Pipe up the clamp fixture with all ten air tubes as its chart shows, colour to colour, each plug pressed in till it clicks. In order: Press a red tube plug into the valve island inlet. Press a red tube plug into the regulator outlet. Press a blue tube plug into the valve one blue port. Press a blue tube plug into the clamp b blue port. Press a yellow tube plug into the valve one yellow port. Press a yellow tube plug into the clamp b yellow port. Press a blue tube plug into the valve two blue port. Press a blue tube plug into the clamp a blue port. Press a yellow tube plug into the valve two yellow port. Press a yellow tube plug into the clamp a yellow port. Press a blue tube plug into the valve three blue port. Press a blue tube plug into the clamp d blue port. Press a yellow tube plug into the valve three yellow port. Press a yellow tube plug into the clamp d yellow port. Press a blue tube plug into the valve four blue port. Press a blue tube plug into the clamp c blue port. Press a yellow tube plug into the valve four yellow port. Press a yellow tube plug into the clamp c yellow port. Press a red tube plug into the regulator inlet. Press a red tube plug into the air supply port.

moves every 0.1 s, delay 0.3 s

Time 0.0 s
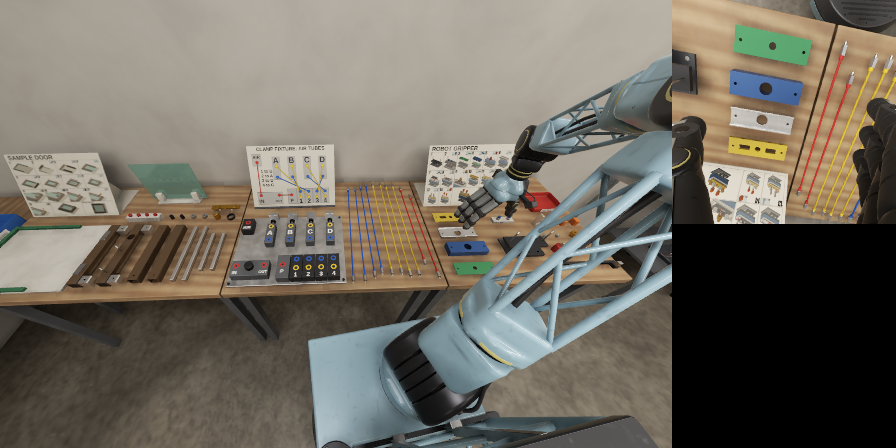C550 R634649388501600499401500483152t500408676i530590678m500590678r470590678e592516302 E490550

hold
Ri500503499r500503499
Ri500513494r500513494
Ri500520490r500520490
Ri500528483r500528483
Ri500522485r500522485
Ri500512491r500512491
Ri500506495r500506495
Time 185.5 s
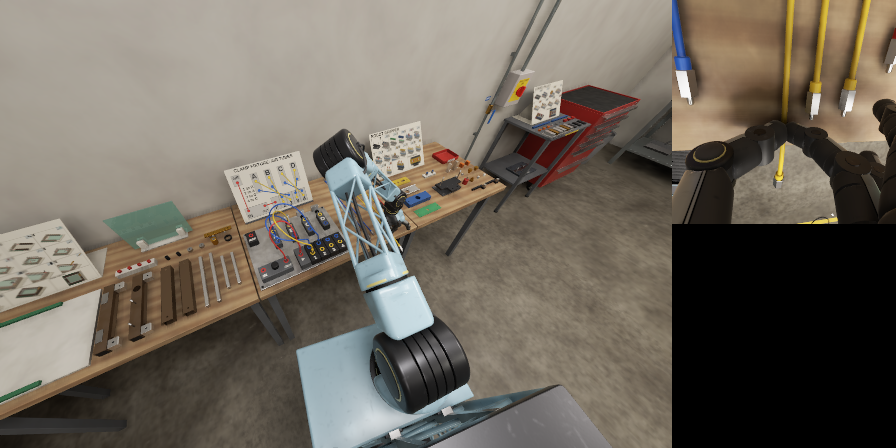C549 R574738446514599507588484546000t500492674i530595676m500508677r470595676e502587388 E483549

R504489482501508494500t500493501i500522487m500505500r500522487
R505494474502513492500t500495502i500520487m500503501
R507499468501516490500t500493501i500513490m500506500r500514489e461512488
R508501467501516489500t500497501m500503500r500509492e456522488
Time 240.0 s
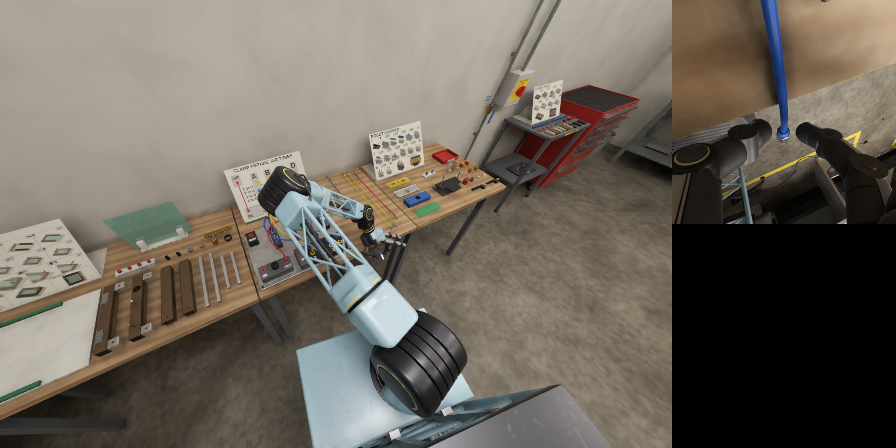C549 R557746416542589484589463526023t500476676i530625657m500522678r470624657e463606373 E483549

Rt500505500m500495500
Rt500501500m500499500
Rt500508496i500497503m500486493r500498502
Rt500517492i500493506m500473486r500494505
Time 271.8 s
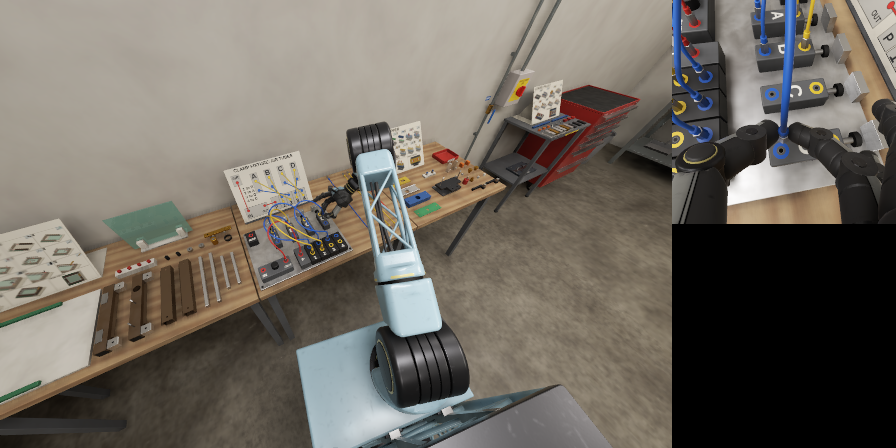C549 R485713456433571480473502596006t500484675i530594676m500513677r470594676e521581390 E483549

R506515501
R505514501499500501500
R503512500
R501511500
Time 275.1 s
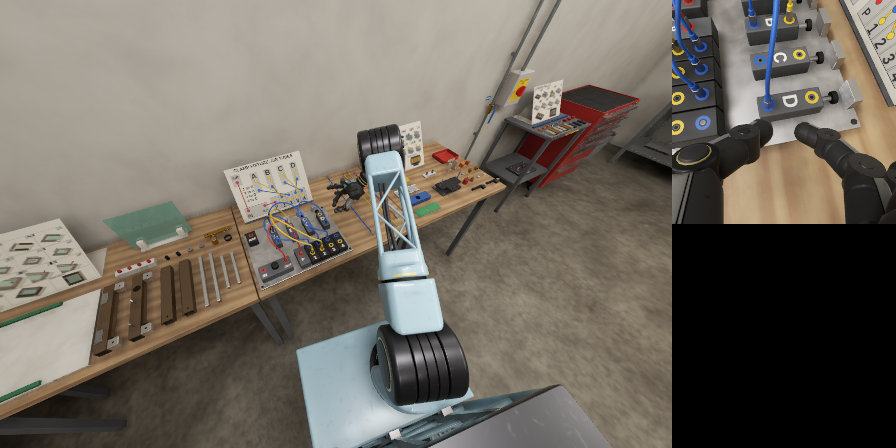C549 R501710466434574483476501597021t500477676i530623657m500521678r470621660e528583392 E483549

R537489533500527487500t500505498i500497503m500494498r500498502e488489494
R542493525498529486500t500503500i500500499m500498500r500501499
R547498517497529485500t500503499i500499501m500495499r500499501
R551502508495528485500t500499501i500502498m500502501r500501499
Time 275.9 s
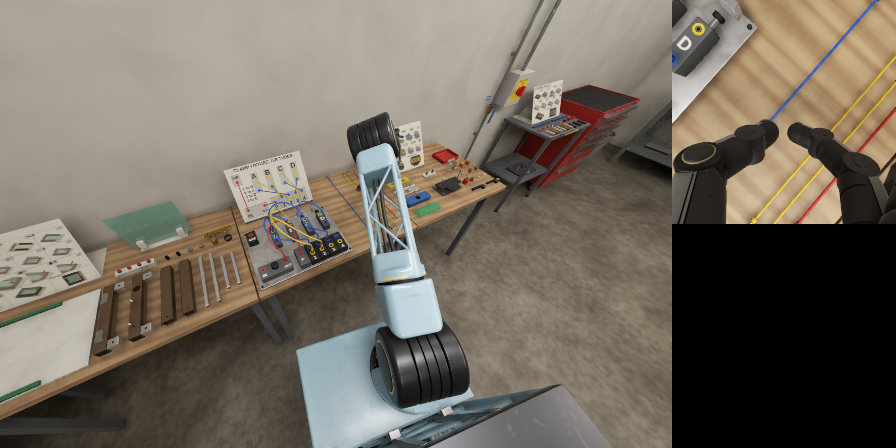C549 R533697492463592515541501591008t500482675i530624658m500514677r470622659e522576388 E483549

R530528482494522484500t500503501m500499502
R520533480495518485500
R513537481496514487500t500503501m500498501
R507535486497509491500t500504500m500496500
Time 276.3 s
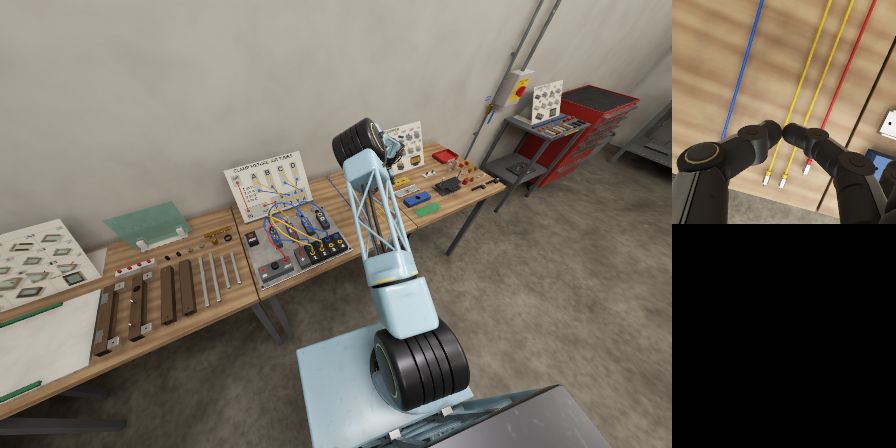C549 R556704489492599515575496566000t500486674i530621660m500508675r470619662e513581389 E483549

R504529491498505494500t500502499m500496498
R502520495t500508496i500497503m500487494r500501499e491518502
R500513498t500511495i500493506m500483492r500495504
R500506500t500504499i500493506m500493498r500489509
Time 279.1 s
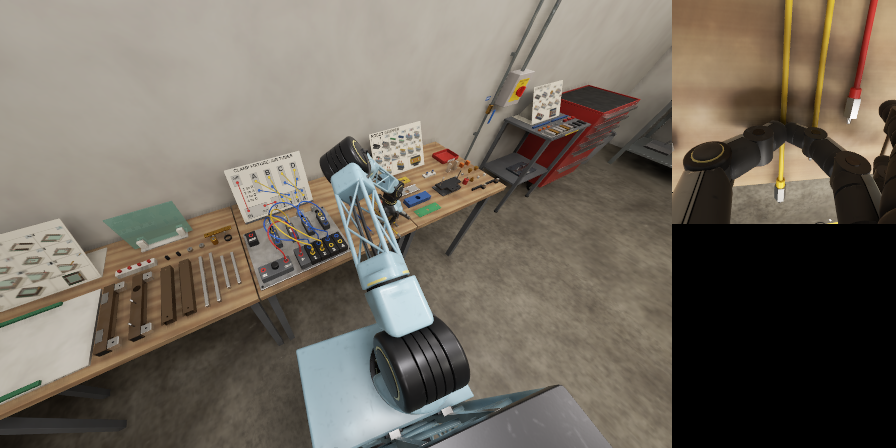C549 R575738461513599508588484545000t500491673i530599674m500508677r470608670e506594391 E483549

R505502490
Ri500499500r500498501
hold
Rt500520490
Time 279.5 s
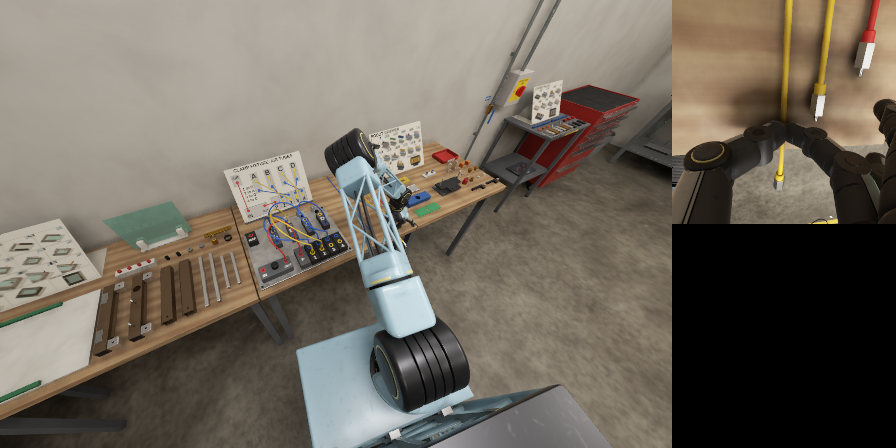C549 R580738450513599508588485545000t500492673i530596676m500508677r470601674e509588391 E483549

Rr500499500
R501500499
R501496498500500499500
R501491495500502498500t500514494i500508496m500474486r500507496
R502487491501504497500t500503499i500520489m500491496r500517490
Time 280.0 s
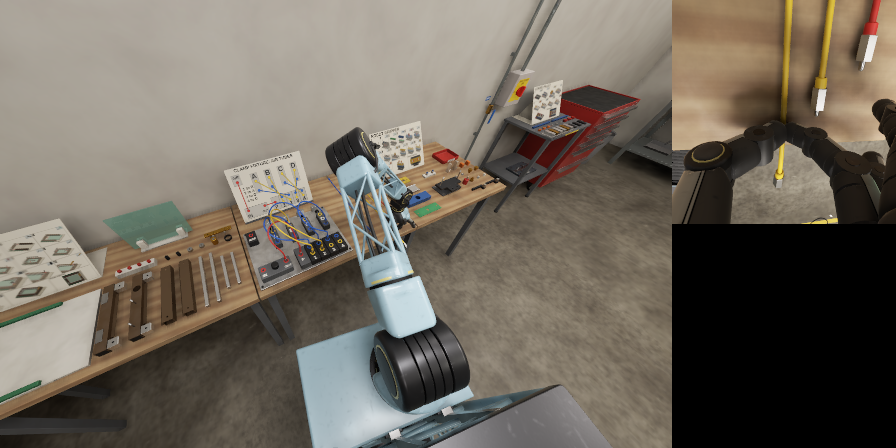C549 R581737449513599508588485545000t500492673i530594676m500508677r470598675e510587390 E483549

R504489482501508494500t500492502i500524486m500506501r500516490
R506494473501513492500t500495502i500520487m500504501r500516489
R506499468501516490500t500493501i500513490m500506500r500514489e458512490
R507502467501516489500t500498501m500502500r500510492
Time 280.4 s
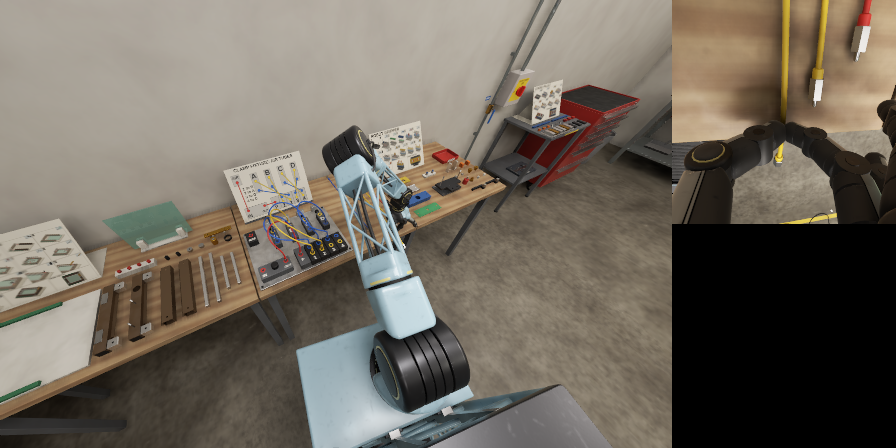C549 R581734447516598508589482543000t500491674i530602672m500508677r470604672e507585389 E483549

R506507473500513490500t500495500m500505500
R505511481500510493500t500493500m500507500
R503511490500505496500t500491500m500509500
R501510496499502498500
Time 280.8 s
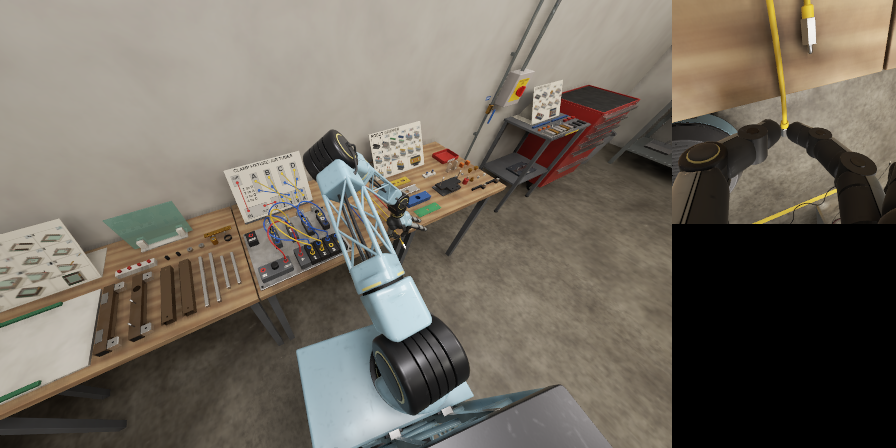C549 R584733435530595505592470523006t500484676i530623658m500513678r470623659e493588385 E483549

Rt500496500
hold
hold
hold
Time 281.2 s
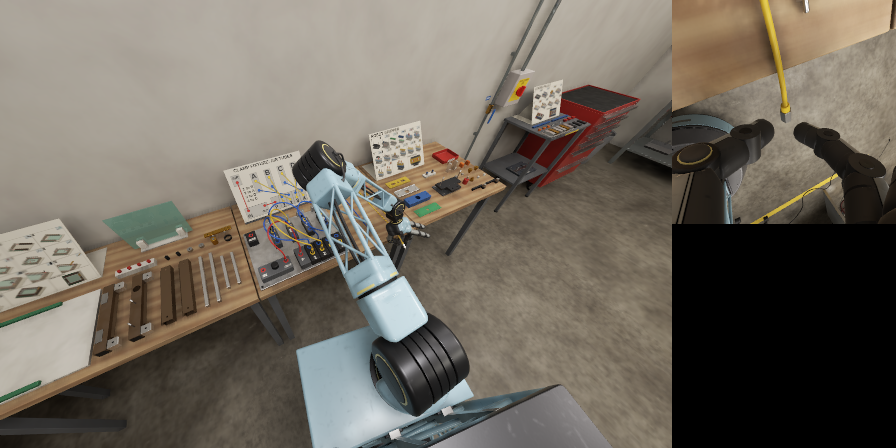C549 R586737430536593502592464515021t500477676i530625657m500521678r470624657e487595385 E483549

R500502502498499499500
R501503505495499499500
R502505508490498498500
R503507510487498497500
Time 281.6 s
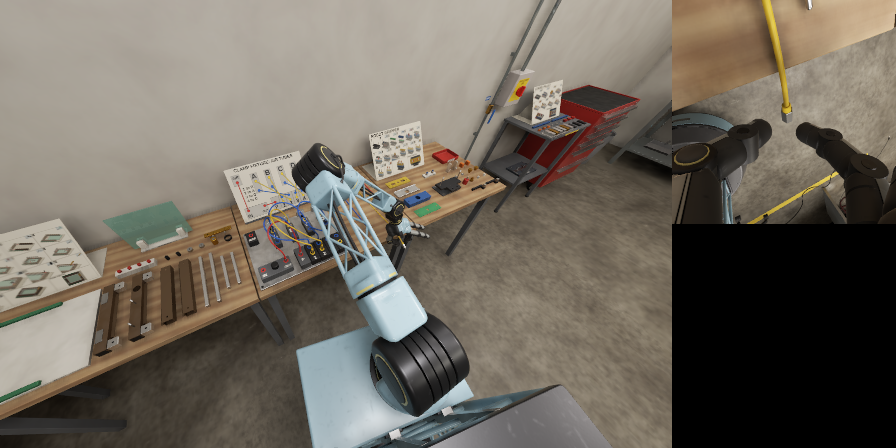C549 R586738429537593501592464515024t500475676i530625657m500523678r470624657e486596385 E483549

R504509508488498497500
R504510505492498497500
R505511501496499498500
R505511499
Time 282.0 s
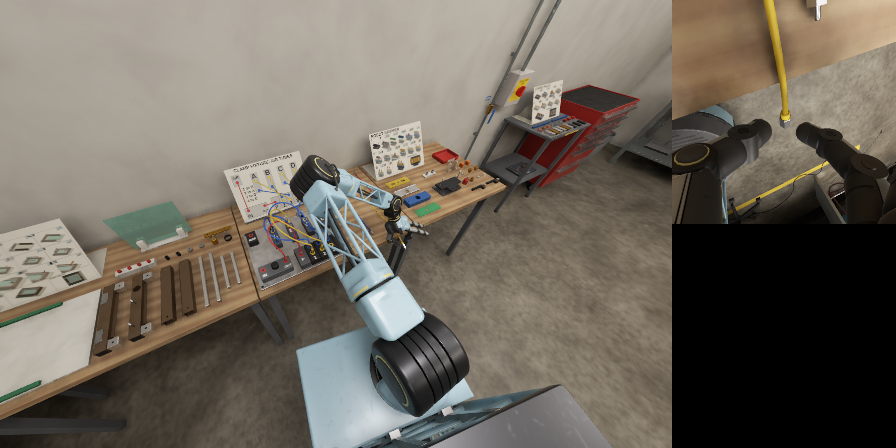C549 R586739432539591490591463522024t500475676i530625657m500523678r470624657e483607386 E483549

R504508499
R503505498
hold
hold
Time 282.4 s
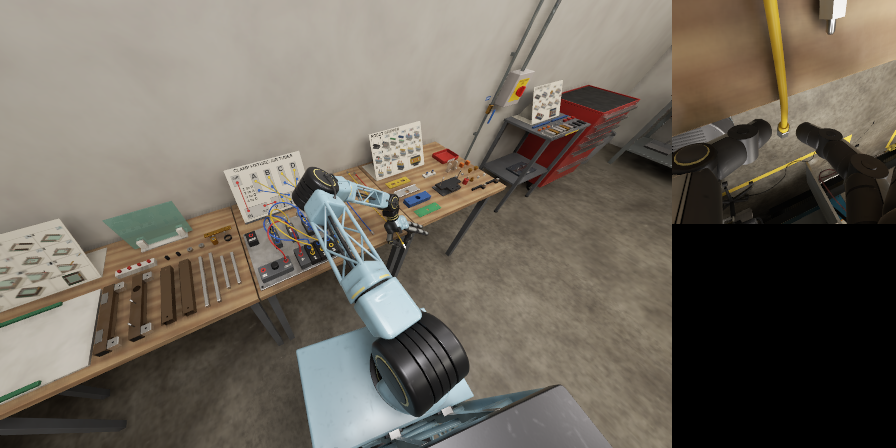C549 R588743433542589484589463526024t500475676i530625657m500523678r470624657e483616387 E483549

hold
Rt500503500m500497500
Rt500505500m500495500
hold
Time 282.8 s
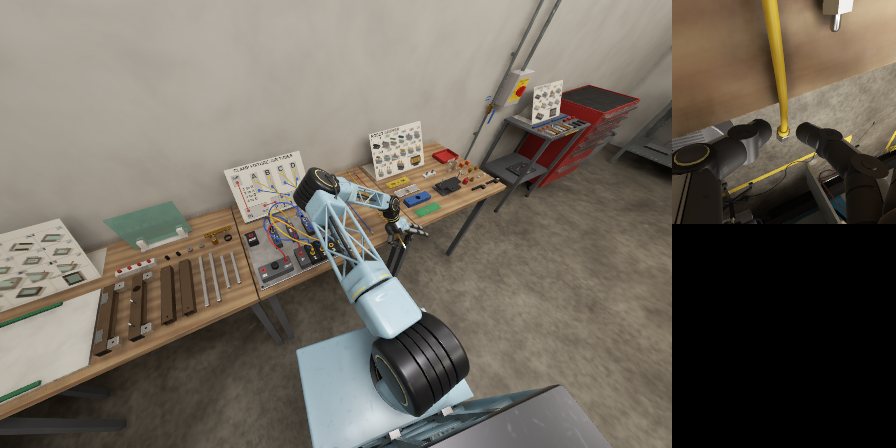C549 R589745433542589484589463526024t500475676i530625657m500523678r470624657e484617387 E483549

Rt500505500m500495500
Rt500505500m500495500
Rt500505500m500495500
Rt500502500m500499500
Rt500508496i500498501m500487494r500497502
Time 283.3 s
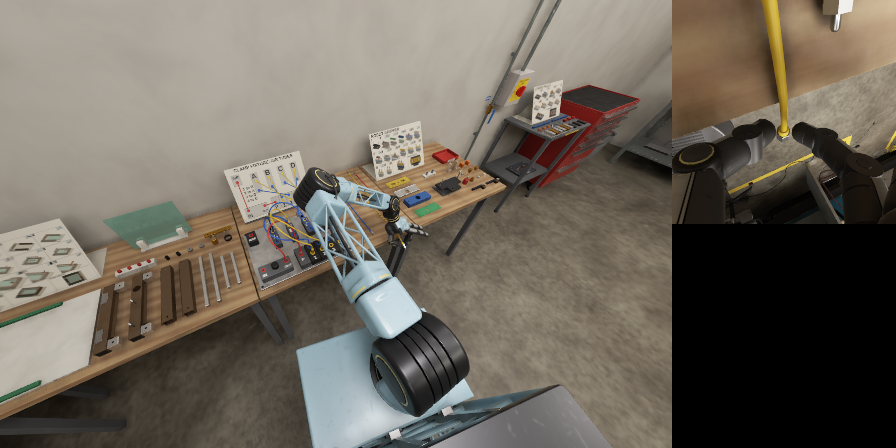C549 R589745433542589484589463526015t500480676i530625657m500518678r470624657e484617387 E483549

Rt500516492i500495504m500473486r500494505
Rt500523488i500493506m500464479r500493506
Ri500492506m500465481r500492506
Rt500521490i500492506r500492506
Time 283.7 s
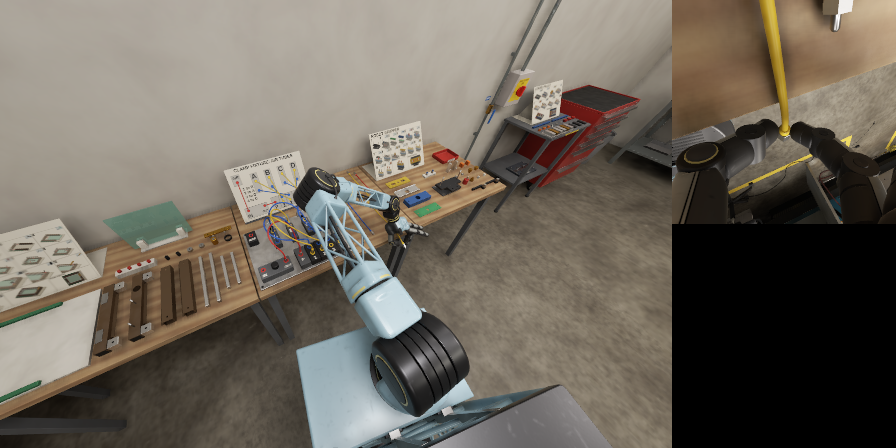C549 R589745433542589484589463526009t500483676i530624658m500515678r470624658e484617387 E483549

Ri500492506r500492506
Ri500492505r500492505
Ri500492505r500492505
R501496499501499501500i500492505r500492505
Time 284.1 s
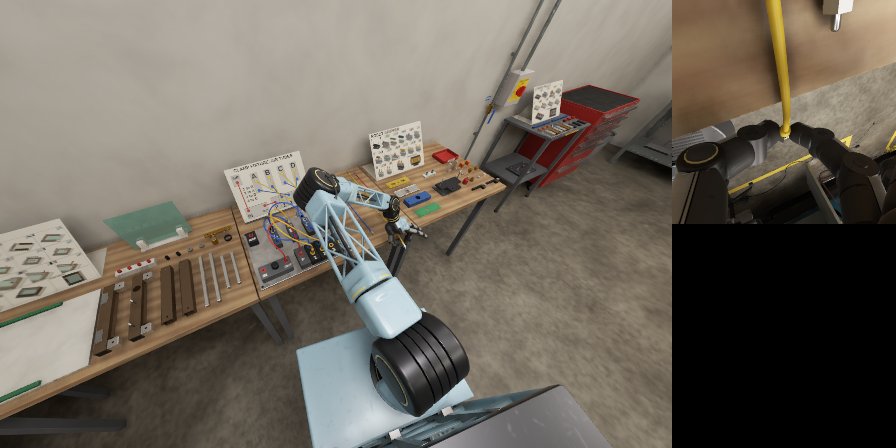C549 R589745433542589484589463526006t500485674i530615665m500514677r470614665e484617387 E483549

R501490498502497503500i500492505r500492505
R502482497503495506500i500492504r500493504e509469500
R503475495504493508500e514457499
R505470494505492510500e526444499
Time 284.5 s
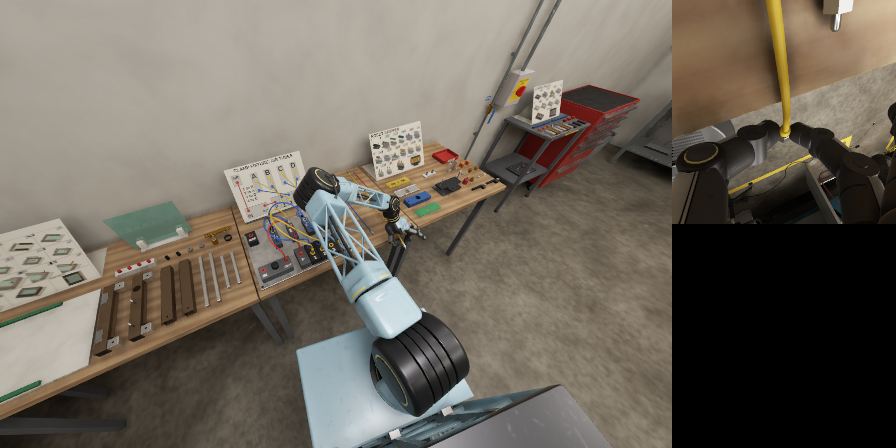C549 R589745433542590485589463526006t500485674i530606671m500514677r470605671e484616387 E483549

R505468494505492511500i500496501m500465481r500498500e536436498
R505468494505492511500
R505467495505492511500i500498501r500498501
R505467494504493511500
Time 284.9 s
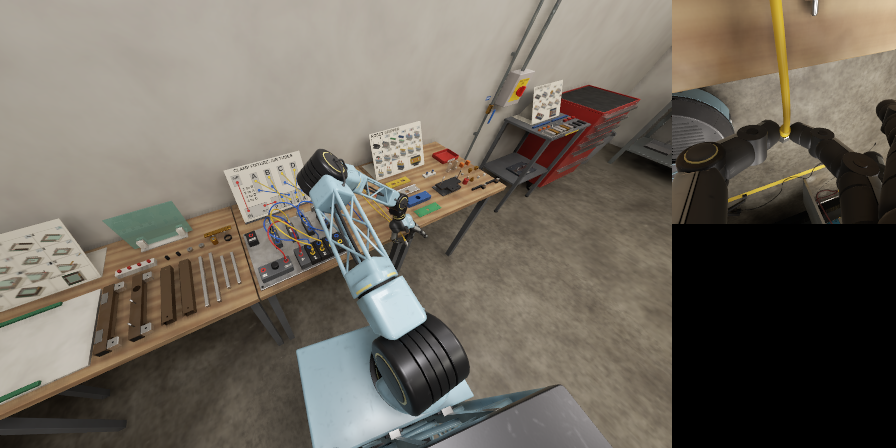C549 R590735431533594493590471533006t500485674i530597675m500514677r470599675e491598387 E483549

R505464494504493512500
R505459494505492513500e545448480
R506454493506491513500e545449476
R506450493506491514500e542452472
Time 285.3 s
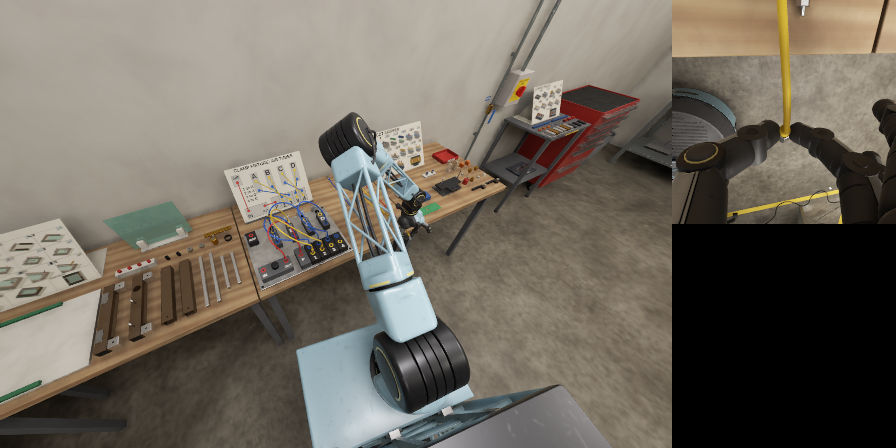C549 R592722429518598503589482542006t500485674i530595676m500514677r470597676e508573384 E483549

R506443494507491514500e539452467
R506436494508491513500e534454463
R505430493509492512500
R504426494509492510500
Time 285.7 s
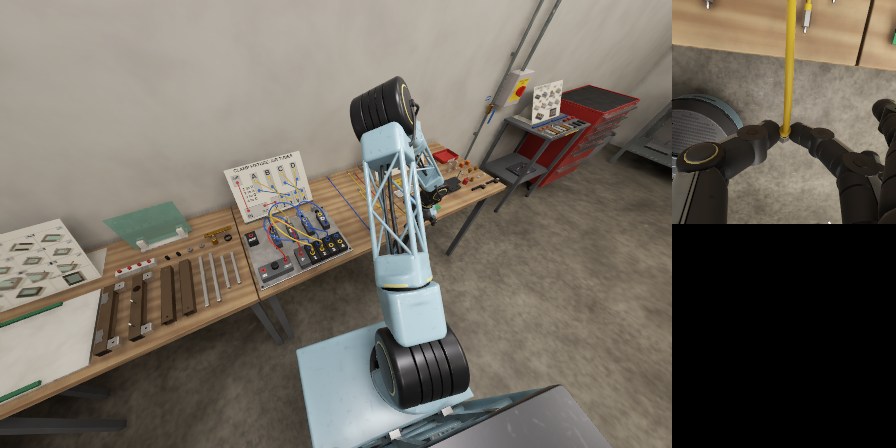C549 R593703426499599513585494552006t500485674i530595676m500514677r470596676e526551374 E483549

R504424496509492510500
R503424496509492510500e516467456
R503428495509491510500e513474461
R501434494509489510500e513480467
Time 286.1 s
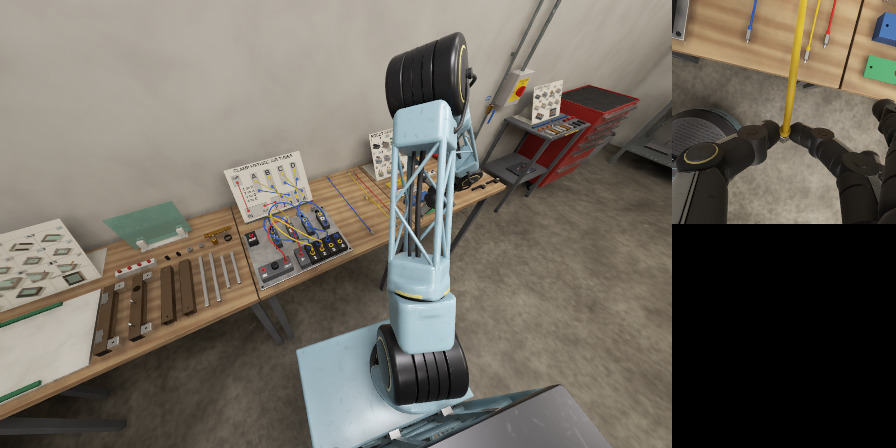C549 R595675424482595525579499562006t500485674i530595676m500514677r470596676e538531356 E483549

R496447493507486510500
R492462491505482509500
R485480489504476508500
R480495487503471507500
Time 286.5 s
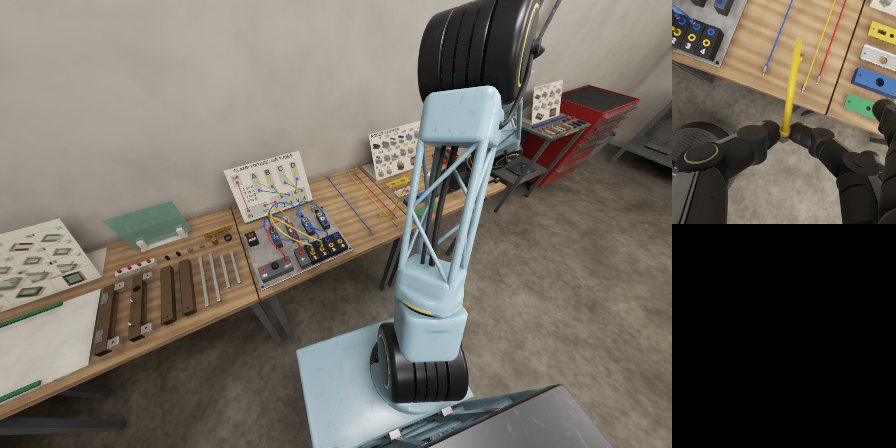C549 R595644422466588534570499572006t500485674i530595676m500514677r470596676e544519338 E483549

R476508485502468507500
R474515484500466506500
R472519484499465506500
R471519484499465506500e501518528
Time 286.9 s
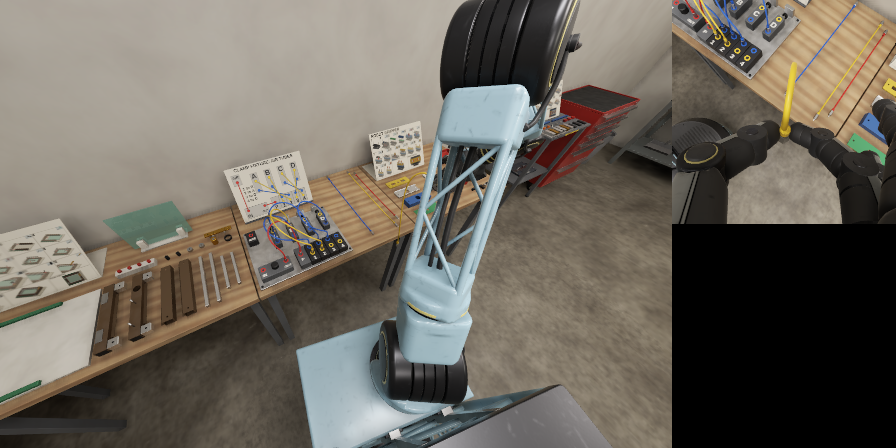C549 R589634417448581526543499590006t500485674i530595676m500514677r470596676e549518336 E483549

R470520484499465505500
R469520484498466505500
R467524485497469504500
R465529486497474503500
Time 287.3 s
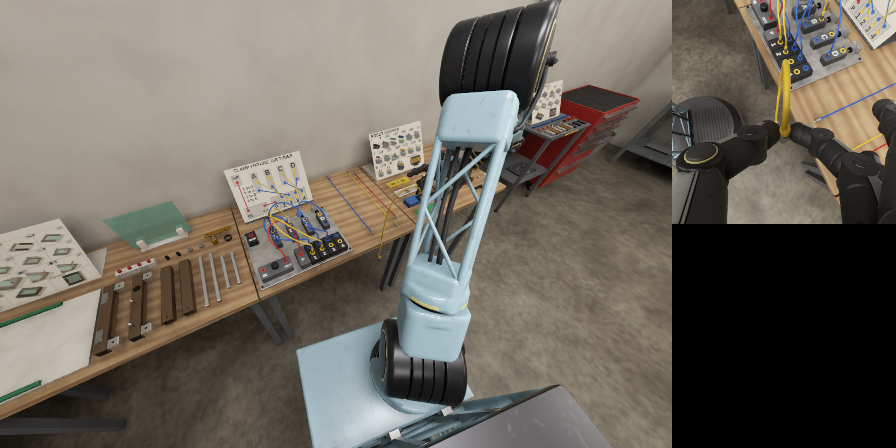C549 R578640409436576497495499600006t500485674i530595676m500514677r470596676e552524345 E483549

R461537488498481503500
R458543490498487502500
R457550491e482518521
R455554494e481519521
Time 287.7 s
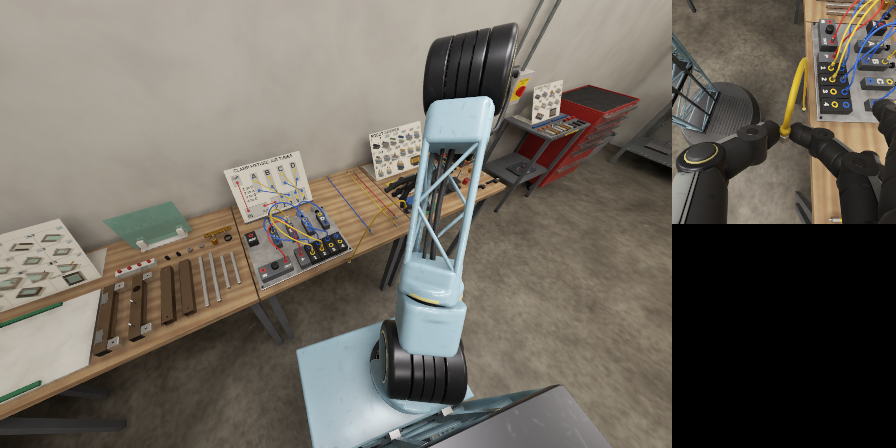C549 R564650402439572468452499588006t500485674i530595676m500514677r470596676e549530353 E483549

R454556496500503500500e483520522
R454555498501505500500e485521522
R456551504501508500500
R458544511501510500500
